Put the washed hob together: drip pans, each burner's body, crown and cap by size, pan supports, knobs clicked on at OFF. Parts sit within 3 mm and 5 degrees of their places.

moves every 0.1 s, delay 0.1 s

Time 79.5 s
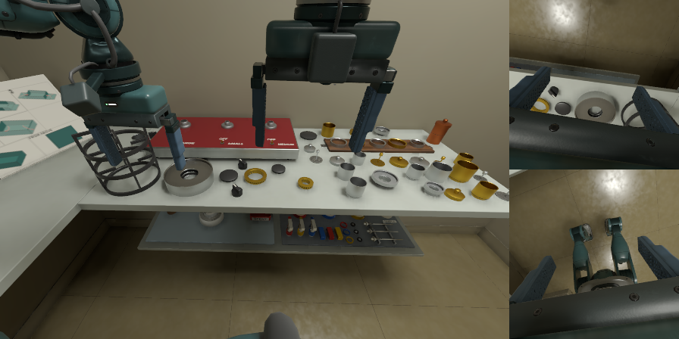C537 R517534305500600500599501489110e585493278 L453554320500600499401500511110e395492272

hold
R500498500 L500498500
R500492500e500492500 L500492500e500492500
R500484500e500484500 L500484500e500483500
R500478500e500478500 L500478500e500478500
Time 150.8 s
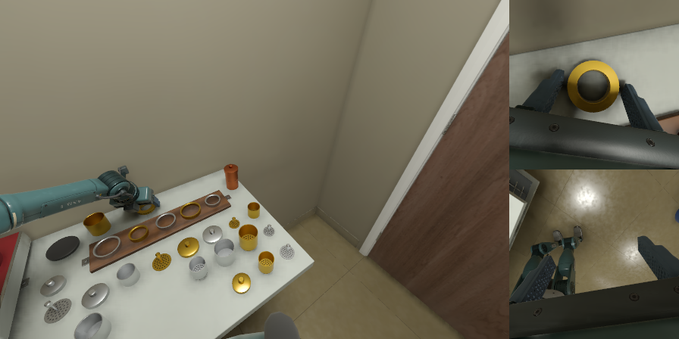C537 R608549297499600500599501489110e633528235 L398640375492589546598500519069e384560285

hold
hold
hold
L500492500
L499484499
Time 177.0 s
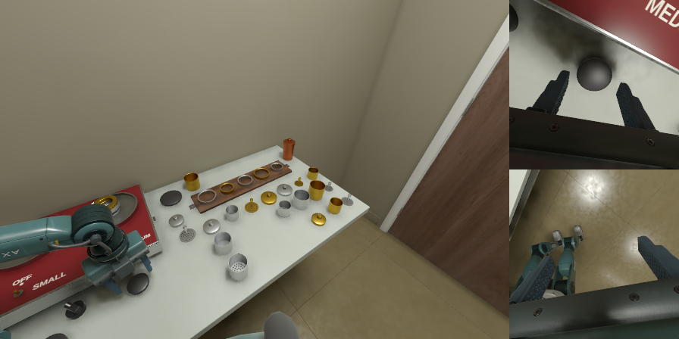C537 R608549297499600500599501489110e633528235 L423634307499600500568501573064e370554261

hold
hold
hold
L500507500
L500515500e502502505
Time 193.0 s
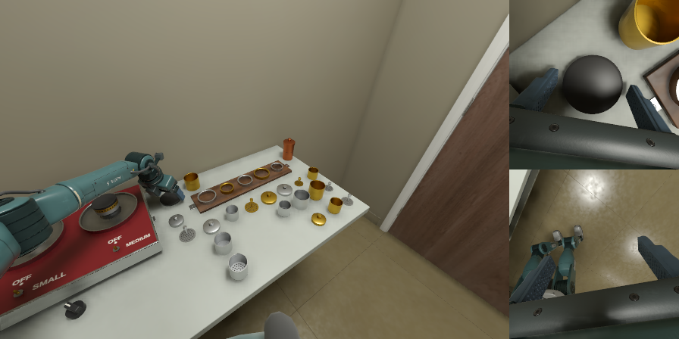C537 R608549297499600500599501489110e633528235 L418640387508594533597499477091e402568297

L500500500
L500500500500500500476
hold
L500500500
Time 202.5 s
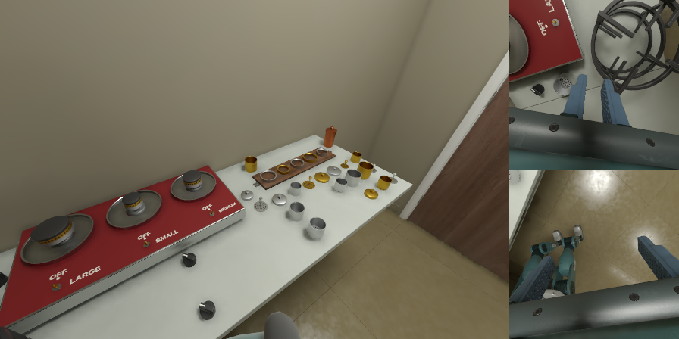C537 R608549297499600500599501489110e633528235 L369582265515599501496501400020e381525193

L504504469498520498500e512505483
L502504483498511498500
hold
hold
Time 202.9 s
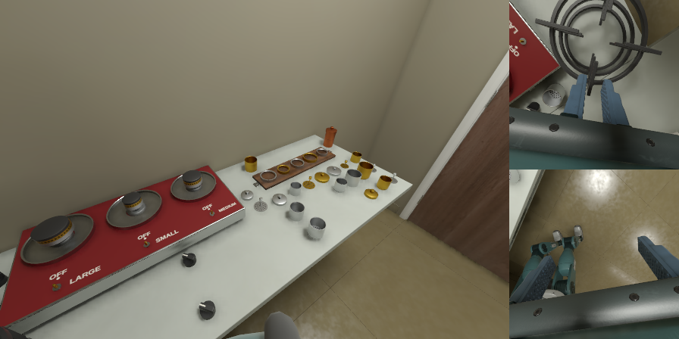C537 R608549297499600500599501489110e633528235 L370583257518598496477500403020e385527188

L500500501500500500500
L499502500
L499510500
L499518500
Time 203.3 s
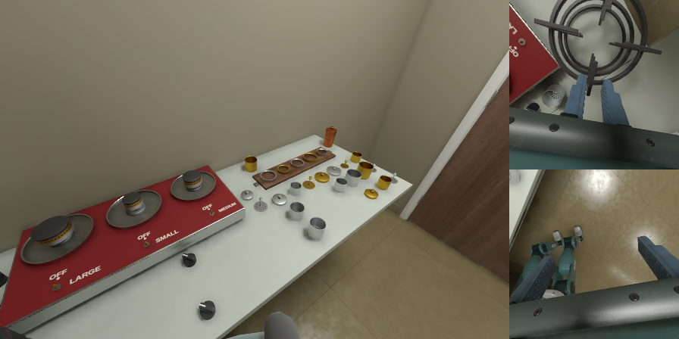C537 R608549297499600500599501489110e633528235 L370583257517598496477500403020e385527188

L500519501
L500516500
L501513500
L500512500
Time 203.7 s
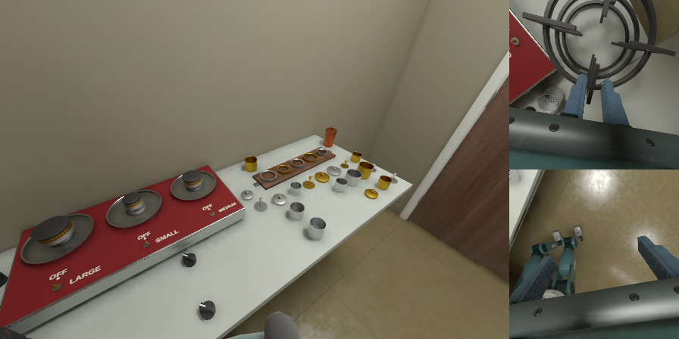C537 R608549297499600500599501489110e633528235 L370592257518598496477500403020e384528189

L500507500
hold
L500500500
L500500500500500501479
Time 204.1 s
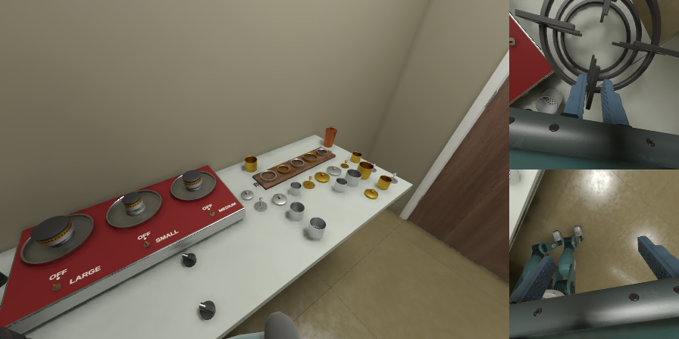C537 R608549297499600500599501489110e633528235 L370593257518598496477500403020e384528189

hold
L500500500500500500500
hold
hold
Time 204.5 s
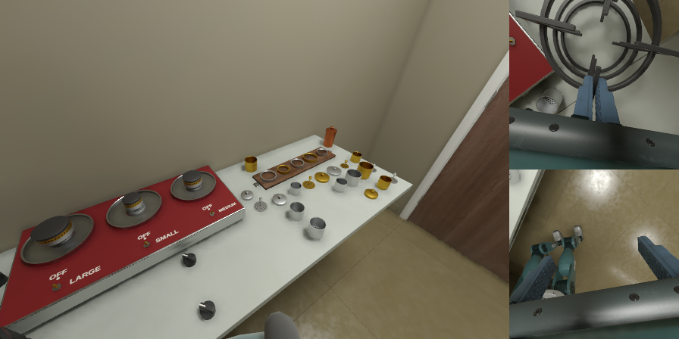C537 R608549297499600500599501489110e633528235 L370593257517598496477500403005e384528189

hold
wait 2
L499492500
L501485503500499500500
L509485515500494499500
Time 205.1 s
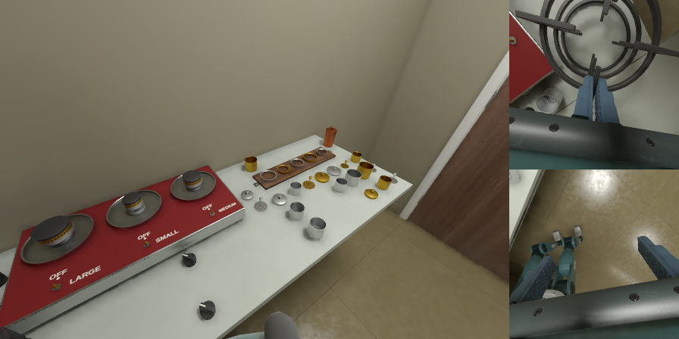C537 R608549297499600500599501489110e633528235 L370591257517599496478500403005e384528189

L518489531500488499500e486501518
L526494546500483500500e479502530
L531497555500480500500e475502540
L533499558500479499500e475502548
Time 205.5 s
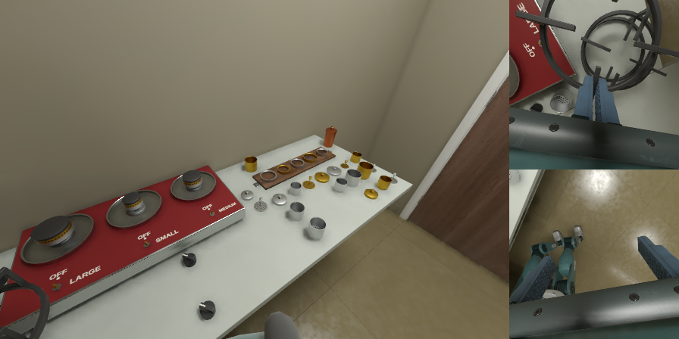C537 R608549297499600500599501489110e633528235 L378588272517599499497499400005e379527196

L534499559500479499500e476507553
L534499559500479499500e479512557
L533499560501478499500e483517559
L533500560501478499500
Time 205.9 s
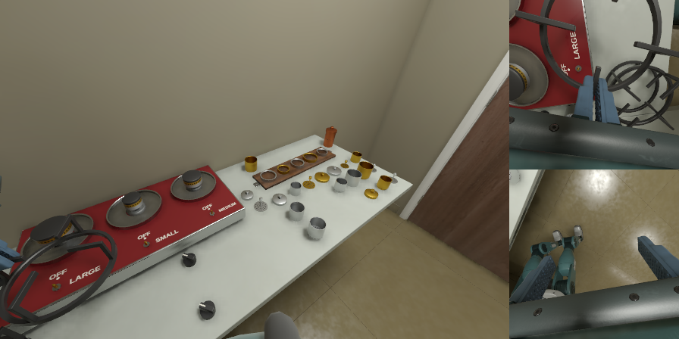C537 R608549297499600500599501489110e633528235 L394588300516599505533499406005e367532225

L534500559501479500500
L534501559500479500500
L535501559501478499500
L535502559501478499500
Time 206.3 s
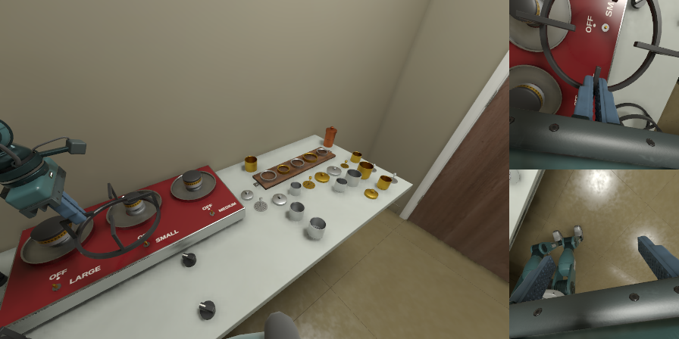C537 R608549297499600500599501489110e633528235 L406589322514599508558499418005e366540247

L535502558501478500500
L536503557501478500500e528517560
L536504557501479500500
L536506556501479500500
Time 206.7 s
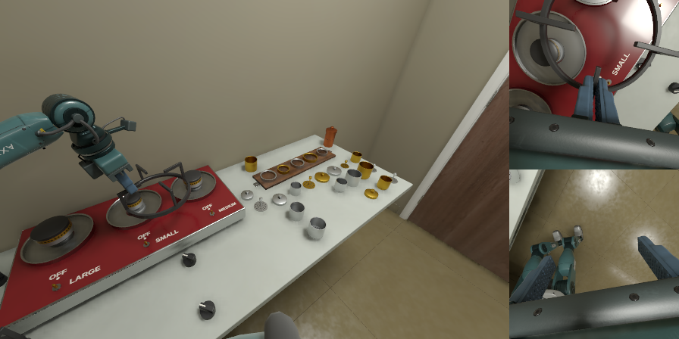C537 R608549297499600500599501489110e633528234 L422590346510599512581499441005e375550274

L536511554502478500500
L533521550502479500500
L528529542501480500500
L517531527501485500500
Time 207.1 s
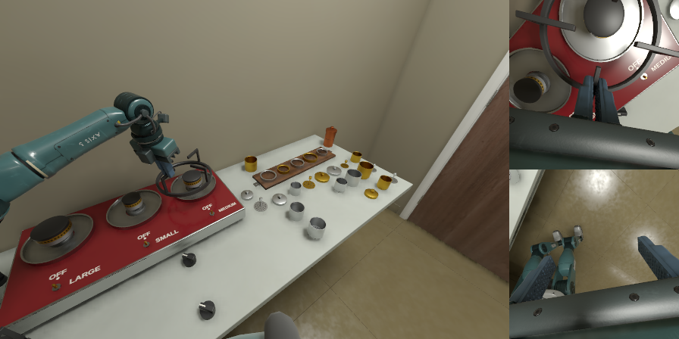C537 R608549297499600500599501489110e632528235 L438600370505599515596499473005e397556298

L506526513502490500500
L500515504502495500500
L499504501501498500500
hold
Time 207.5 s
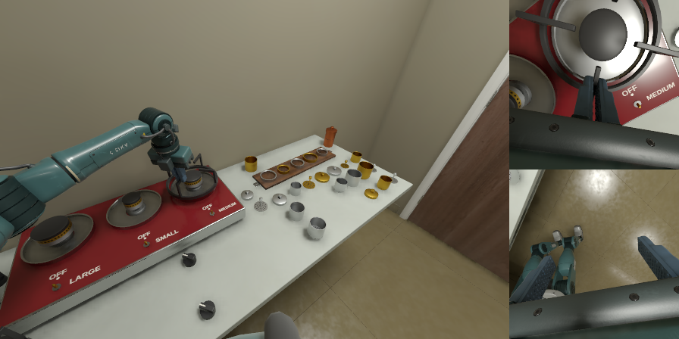C537 R608549297499600500599501489110e633528235 L440607373503599516598499482005e401559300

hold
hold
hold
L499499500
L499498500
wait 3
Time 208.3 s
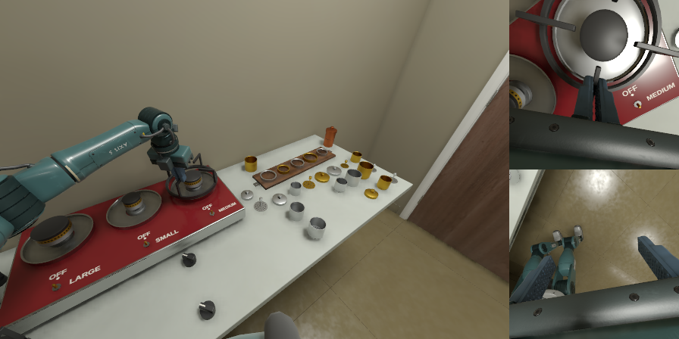C537 R608549297499600500599501489110e633528235 L439607373503599516598499482005e401559300

L500504500
L501508500
L501510499
L500508500
L500507500
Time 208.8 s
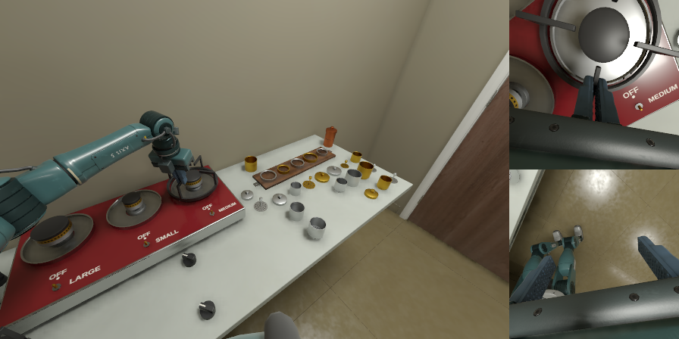C537 R608549297499600500599501489110e633528234 L439610373503599516598499482005e401560300

L500507500
hold
hold
hold
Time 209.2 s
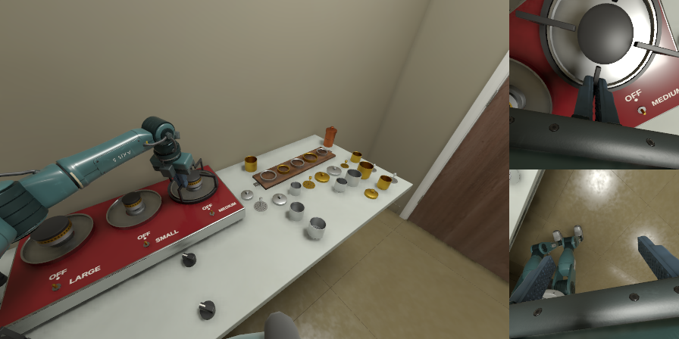C537 R608549297499600500599501489110e633528235 L439613373503599516598499483005e401561299

L500500500500500500510
L500500500500500500508
hold
L500500500
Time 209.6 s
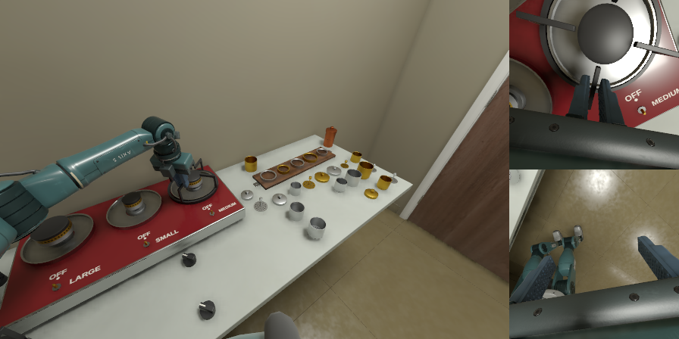C537 R608549297499600500599501489110e633528235 L439613373503599516598499483013e401561300

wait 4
L501501500
hold
hold
hold
L500490500
L499481497500501500508
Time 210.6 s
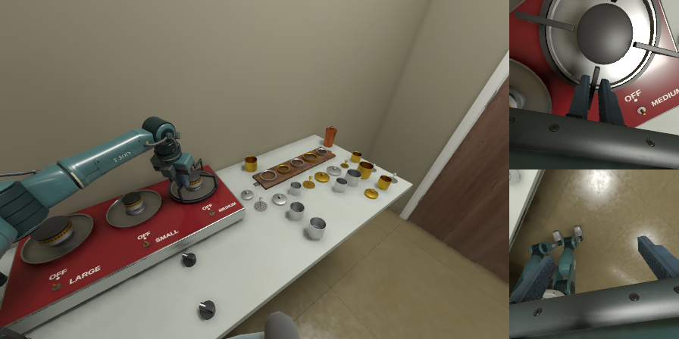C537 R608549297499600500599501489110e633528235 L440613373503599516598499483013e401561300

L492482486499506500500
L483489472499511501500
L474492460499516501500
L470494450498520501500
